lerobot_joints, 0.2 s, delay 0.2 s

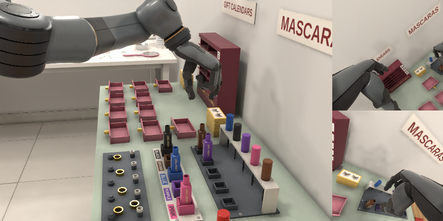R joints 51 55 -61 109 35 -80 81, 622 -168 162, -1 -1 -100, 96 -28 -1, 18, tips 17 23 124, 26 70 125, 6 44 75, -13 40 66. L joints 67 61 -41 126 63 -98 70, 544 114 392, 0 0 -100, -100 0 0, 96, tips 17 13 122, 29 -106 123, 6 -107 125, -18 -107 121. Torso joints 714. Base. Camera 442 -925 448, 11 91 -39, 99 -12 0
{"right_j1.pos": 50.9, "right_j2.pos": 55.4, "right_j3.pos": -60.7, "right_j4.pos": 109.2, "right_j5.pos": 34.6, "right_j6.pos": -79.9, "right_j7.pos": 81.2, "right_grip.pos": 19, "right_thumb_x.pos": 16.7, "right_thumb_y.pos": 22.5, "right_thumb_z.pos": 123.6, "right_index_x.pos": 25.6, "right_index_y.pos": 70.1, "right_index_z.pos": 125.1, "right_middle_x.pos": 5.6, "right_middle_y.pos": 43.8, "right_middle_z.pos": 74.8, "right_ring_x.pos": -13.1, "right_ring_y.pos": 40.3, "right_ring_z.pos": 66.2, "left_j1.pos": 67.0, "left_j2.pos": 61.5, "left_j3.pos": -41.1, "left_j4.pos": 126.4, "left_j5.pos": 63.1, "left_j6.pos": -98.3, "left_j7.pos": 69.9, "left_grip.pos": 100, "left_thumb_x.pos": 16.9, "left_thumb_y.pos": 12.7, "left_thumb_z.pos": 122.0, "left_index_x.pos": 29.1, "left_index_y.pos": -106.0, "left_index_z.pos": 123.5, "left_middle_x.pos": 5.6, "left_middle_y.pos": -106.9, "left_middle_z.pos": 124.6, "left_ring_x.pos": -18.0, "left_ring_y.pos": -107.0, "left_ring_z.pos": 121.0, "t1.pos": 713.6, "forward.pos": 0.0, "left.pos": 0.0, "turn_left.pos": 0.0}

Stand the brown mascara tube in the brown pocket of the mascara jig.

{"right_j1.pos": 47.8, "right_j2.pos": 52.0, "right_j3.pos": -65.5, "right_j4.pos": 102.8, "right_j5.pos": 28.2, "right_j6.pos": -73.1, "right_j7.pos": 83.7, "right_grip.pos": 18, "right_thumb_x.pos": 17.0, "right_thumb_y.pos": 22.0, "right_thumb_z.pos": 123.6, "right_index_x.pos": 25.8, "right_index_y.pos": 69.3, "right_index_z.pos": 125.1, "right_middle_x.pos": 5.6, "right_middle_y.pos": 43.8, "right_middle_z.pos": 74.1, "right_ring_x.pos": -13.2, "right_ring_y.pos": 40.3, "right_ring_z.pos": 66.3, "left_j1.pos": 67.0, "left_j2.pos": 61.5, "left_j3.pos": -41.0, "left_j4.pos": 126.4, "left_j5.pos": 63.2, "left_j6.pos": -98.3, "left_j7.pos": 69.8, "left_grip.pos": 100, "left_thumb_x.pos": 16.9, "left_thumb_y.pos": 12.7, "left_thumb_z.pos": 122.0, "left_index_x.pos": 29.1, "left_index_y.pos": -106.0, "left_index_z.pos": 123.5, "left_middle_x.pos": 5.6, "left_middle_y.pos": -106.9, "left_middle_z.pos": 124.6, "left_ring_x.pos": -18.0, "left_ring_y.pos": -107.0, "left_ring_z.pos": 121.0, "t1.pos": 713.4, "forward.pos": -0.2, "left.pos": 0.0, "turn_left.pos": 0.0}
